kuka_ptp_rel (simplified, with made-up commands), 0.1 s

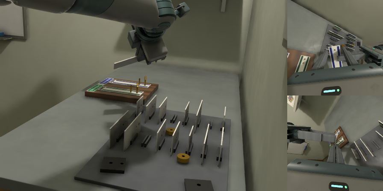R joints 89 73 -99 104 -37 48 -4, 585 -284 179, 20 83 -52, 24 -55 -80, 1. L joints 95 1 -92 88 -100 54 -96, 622 -262 197, 24 -55 -80, -20 -84 51, 63. Torso joints 783. Base. Camera 292 -1109 338, 33 89 -30, 94 -33 6

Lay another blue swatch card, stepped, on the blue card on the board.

R: GRIP(0.3)
L: PTP_REL {A1 -0.09, A2 -0.10, A3 -0.06, A4 -0.09, A5 -0.10, A6 -0.07, A7 0.03}
